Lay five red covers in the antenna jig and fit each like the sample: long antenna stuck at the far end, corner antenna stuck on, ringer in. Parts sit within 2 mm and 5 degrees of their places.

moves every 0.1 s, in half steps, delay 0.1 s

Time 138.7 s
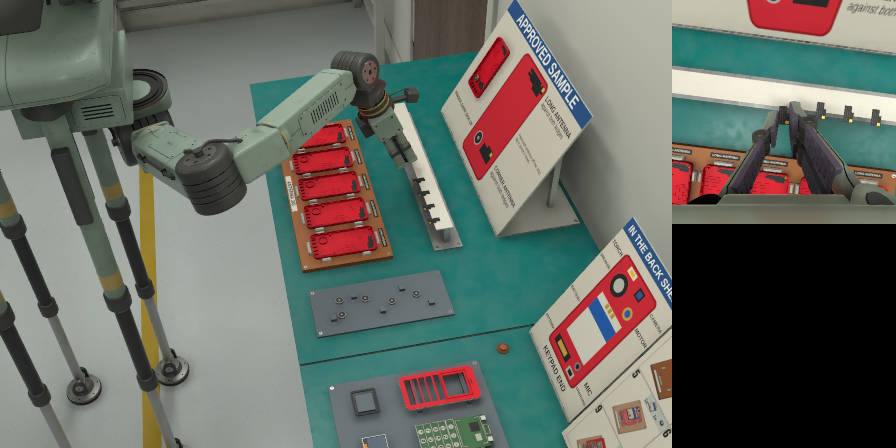C544 R522779587535593512532500405013e440726511

R451498531494462511500
R451500531494462511500
R449502531494462511500
R449502529494462511500
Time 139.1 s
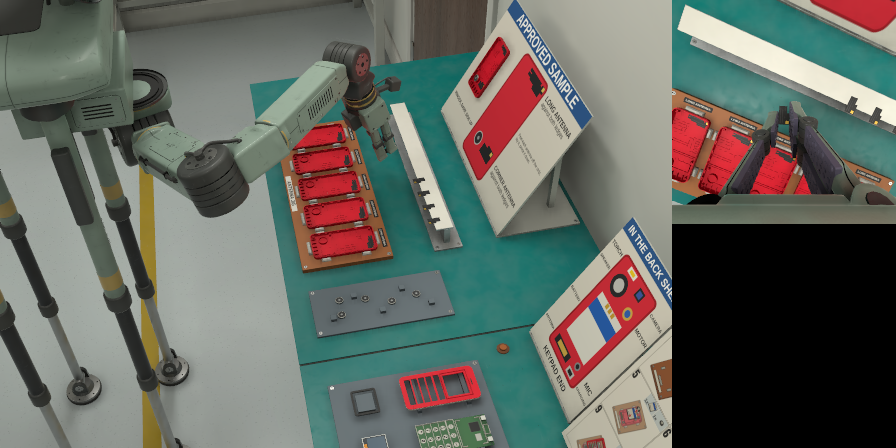C544 R512778592526595516554499416013e441727512

R451504531492462510500
R451504531491462507500
R451504529491462507500
R451504529491462507500
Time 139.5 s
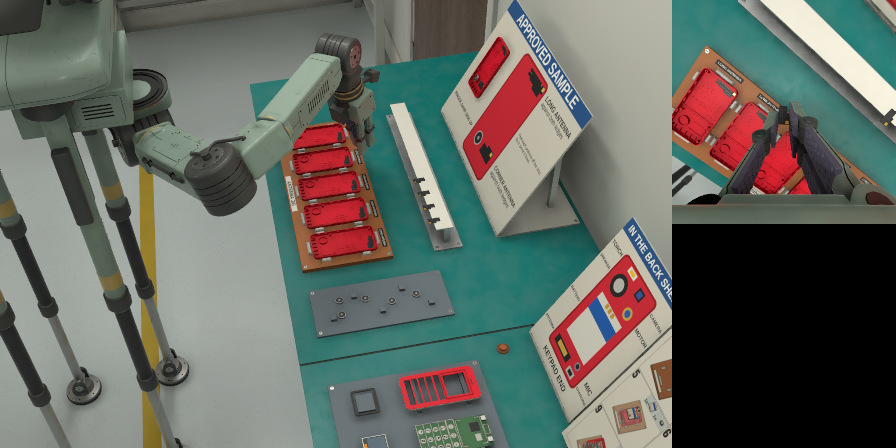C544 R500779599513598516578500437013e444728513

R451506529491462507500
R451506529490462505500
R452506527490462505500
R451508529490462505500
